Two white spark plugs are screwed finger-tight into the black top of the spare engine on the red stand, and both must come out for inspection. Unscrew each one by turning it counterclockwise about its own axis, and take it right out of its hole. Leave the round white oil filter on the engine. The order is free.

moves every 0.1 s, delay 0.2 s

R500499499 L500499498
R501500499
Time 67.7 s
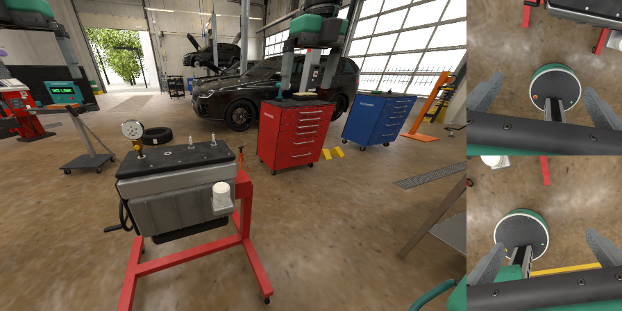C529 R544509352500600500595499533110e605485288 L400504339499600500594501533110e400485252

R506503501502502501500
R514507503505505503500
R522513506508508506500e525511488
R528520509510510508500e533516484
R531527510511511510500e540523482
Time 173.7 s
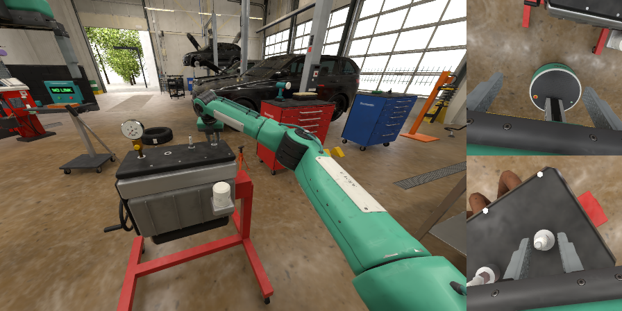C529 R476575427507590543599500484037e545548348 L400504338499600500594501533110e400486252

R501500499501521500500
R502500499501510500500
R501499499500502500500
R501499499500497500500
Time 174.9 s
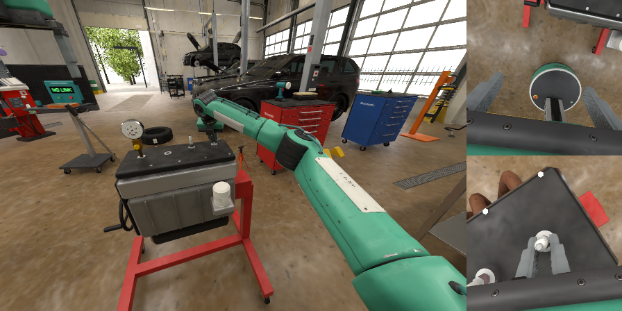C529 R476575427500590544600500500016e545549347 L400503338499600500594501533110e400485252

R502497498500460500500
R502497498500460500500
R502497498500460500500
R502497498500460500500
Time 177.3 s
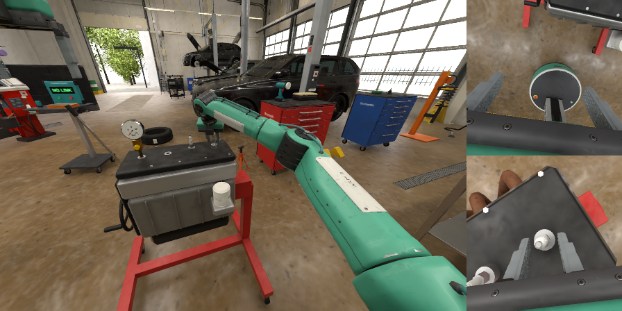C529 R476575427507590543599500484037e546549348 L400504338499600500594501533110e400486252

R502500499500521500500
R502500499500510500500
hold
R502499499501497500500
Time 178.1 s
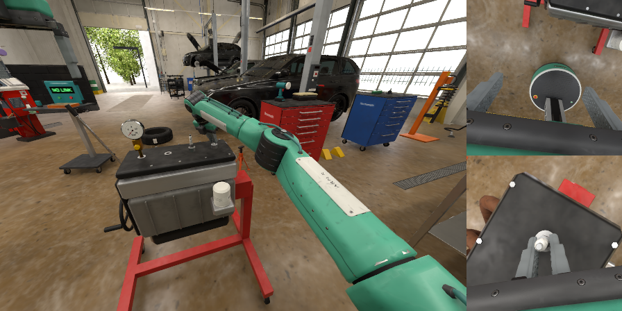C529 R476575427521590539588500452016e530547344 L400504338500600500594501533110e400486252

R501497498500462500500
R501497498500461500500
R502497498500460500500
R502497498500459500500e522507503
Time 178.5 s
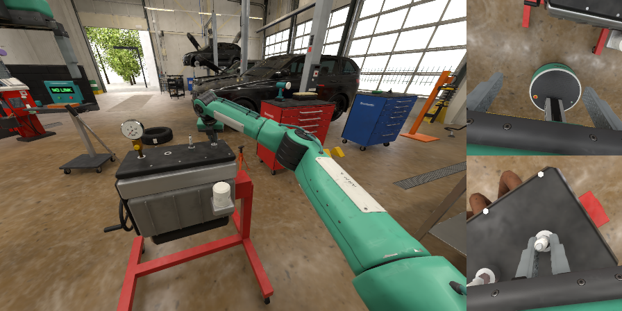C529 R476575427500590544600500500016e546549347 L400504338499600500594501533110e400486252

R502497498500459500500
R502497498501460500500
R502497498501460500500
R502497498500459500500
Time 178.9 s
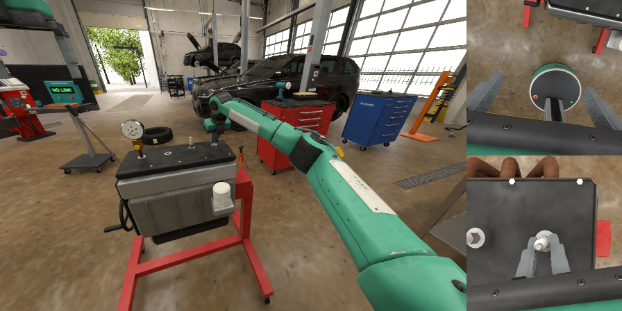C529 R476576427475590536582501557016e557553349 L400504338499600500594501533110e400485252

R502497499500461500500
R502498499501464500500
R502498499501470500500
R502499499501477500500
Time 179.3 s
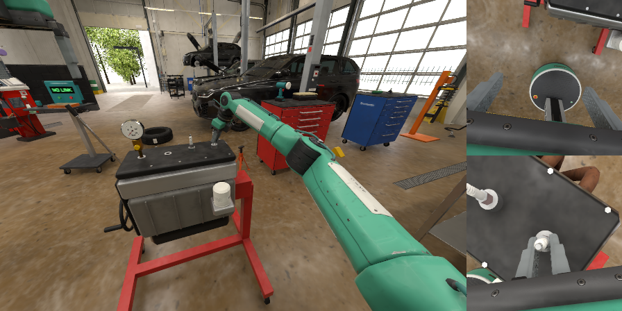C529 R476575427459590516538501593016e555555349 L400504338499600500594501533110e400485252

R502499499501486500500
R502499499500493500500
hold
hold
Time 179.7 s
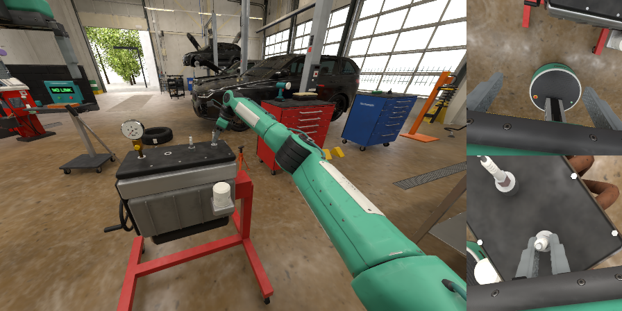C529 R476575427456590504509500600016e547553348 L400504338499600500594501533110e400486252

hold
R502499499500502500521
R502499499500506500500
R502498499500516500500e517502501
R502497498500526500500
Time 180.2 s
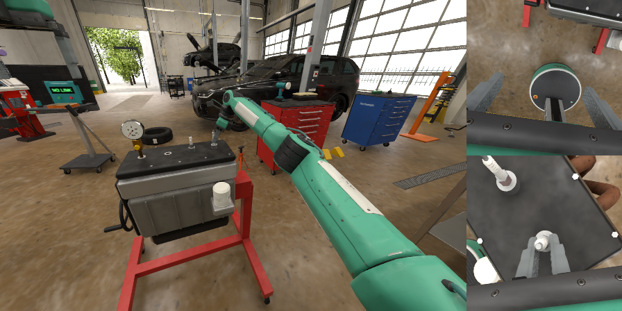C529 R476575427456590504509500600023e545553348 L400504338499600500594501533110e400486252

R502496497500538500500
R501497497500547500500
R500498497500552500500
R499499497500554500500
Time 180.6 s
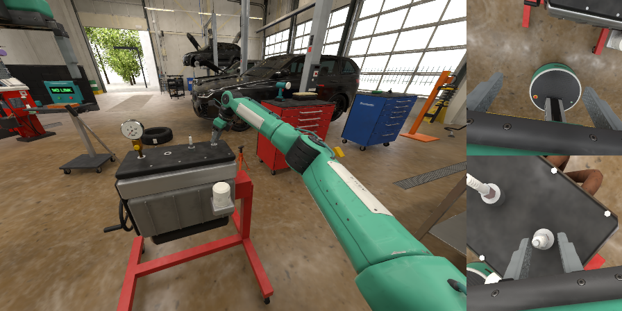C529 R476575427461590519544500590037e556554349 L400504338499600500594501533110e399486252

R498499498500555500500e477487497
R498499499500555500500 Le504500503
R499499499500554500500
R499500499500551500500
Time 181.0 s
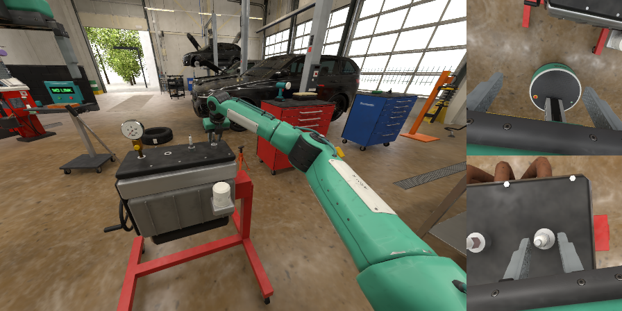C529 R476575427486590541595500532037e554551349 L400504338499600500594501533110e400486252

R500501500500543500500
R501501500500533500463
R502501499500521500500
R502500498500510500500
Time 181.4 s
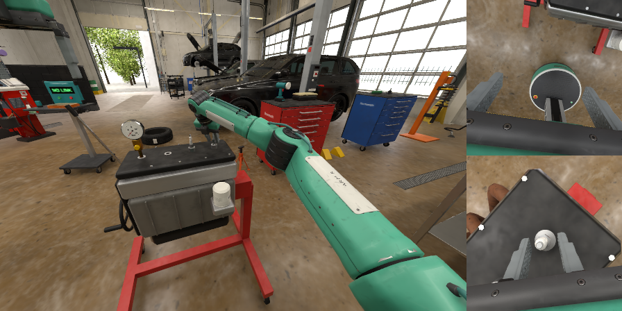C529 R475575427517590540592500461037e535547345 L400504338499600500594501533110e401485252

hold
R501499499500497500500
R501499498500489500500
R501498498500482500500
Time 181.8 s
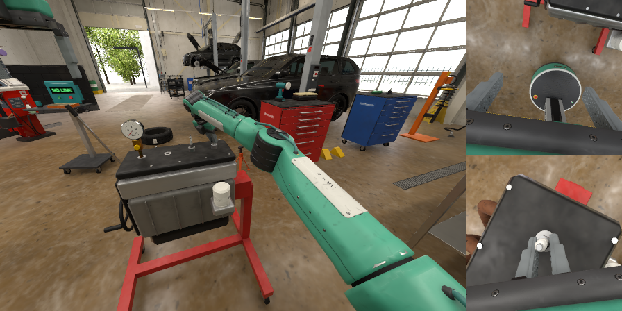C529 R476575427524590536583500443016e526546342 L400504338499600500594501533110e401485252

R501498498500473500500e532502509
R501497497500466500500
R501497497500462500500
R501497497500461500500
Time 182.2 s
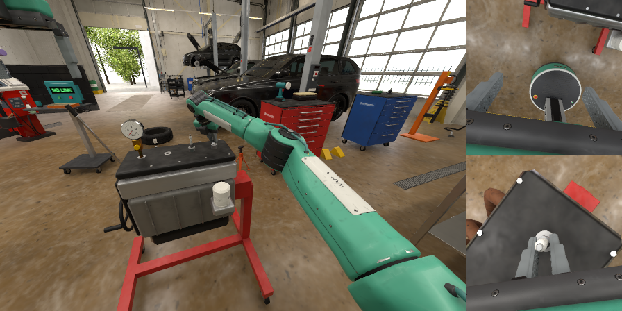C529 R476575427515590541594500466016e537547346 L400504338500600500594501533110e401485252

R501497497500460500500e527508504
R502497497500459500500
R502497497500459500500
R502497498500459500500
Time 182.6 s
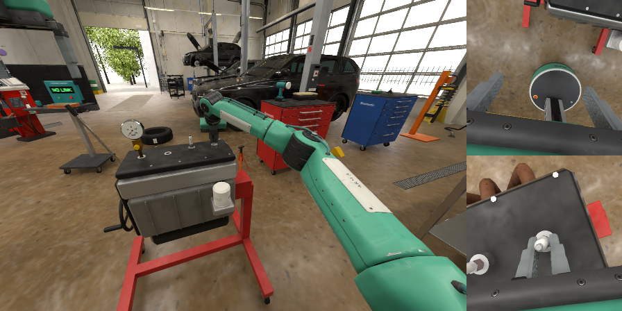C529 R476575427487590542596500530016e555551349 L400504338499600500594501533110e401485251

R502497498500460500500
R503497498500460500500e493502500
R502498498501461500500
R502498499501464500500
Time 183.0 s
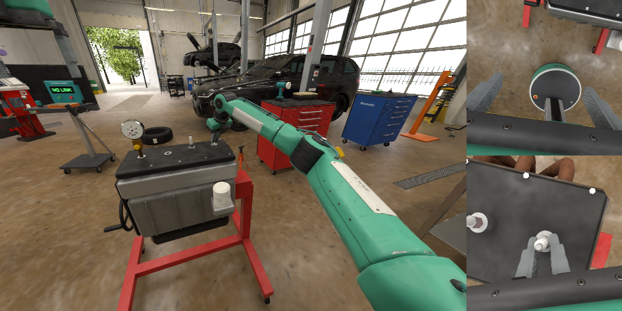C529 R476575427467590529568501574016e558554349 L400504338499600500594501533110e401485251

R502499499501470500500
R502499499501477500500
R502499499500486499500
R502499499500494499521
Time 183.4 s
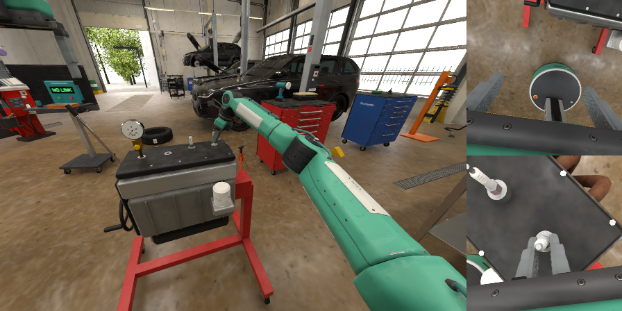C529 R476575427457590509522500598016e551554349 L400504338499600500594501533110e401485251

R502499499501500500500
R502499499500505500500
R502499498500515500500
R501497497500526500500
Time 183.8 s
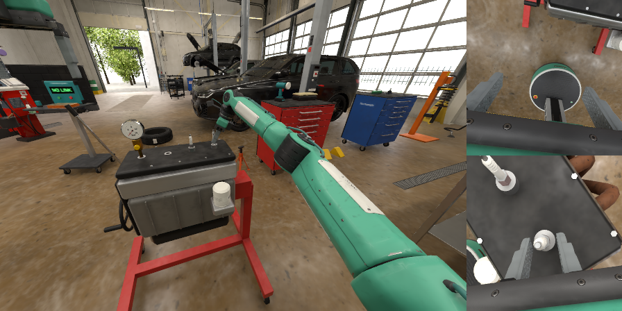C529 R476575428456590505510500599037e547553348 L400504338499600500594501533110e401485252

R502497497500539500500e525502503
R501497497500547500500
R500498497500552500500
R499498498500554500500
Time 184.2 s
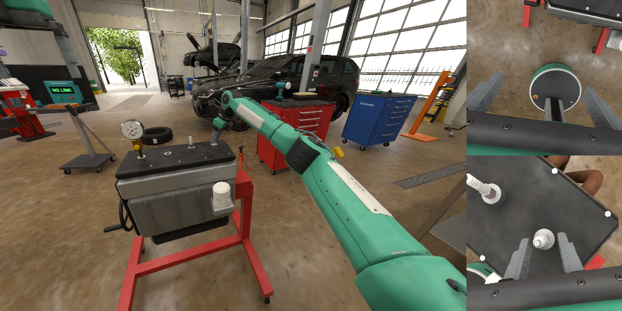C529 R476575427461590519544500590037e556554349 L400504338499600500594501533110e400485252

R498499498499555500500e476486497
R498500498500555500500
R499499499500553500500
R499500500500551500500
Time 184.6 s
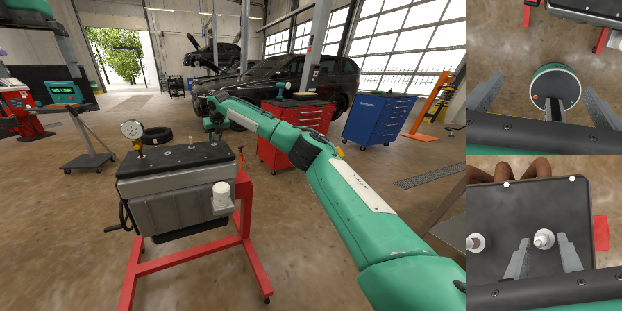C529 R476574427486590541595500532037e554550349 L400504338499600500594501533110e400485252

R501501500500543500500
R501501499500533499463
R502500500500521499500
R501500499501510500500
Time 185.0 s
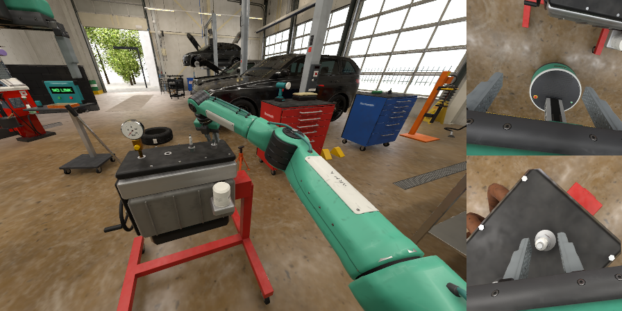C529 R476575427517590540592500461037e535547345 L400504338499600500594501533110e401485252

hold
R501500499500497500500
R501499498500489500500
R501499498500482500500e526501507
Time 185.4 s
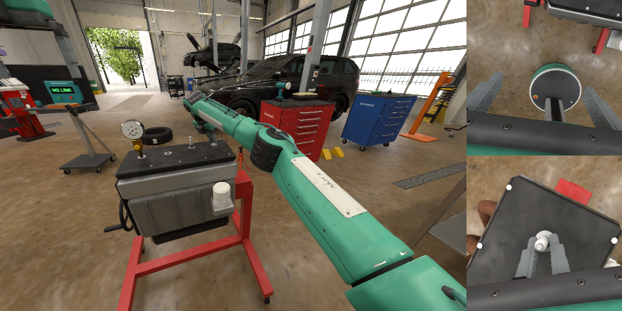C529 R476575427525590536582500443016e526546342 L400504338499600500594501533110e401485252

R501498498500473500500
R501498497500466500500
R501497497500462500500
R501497497500460500500e535507505
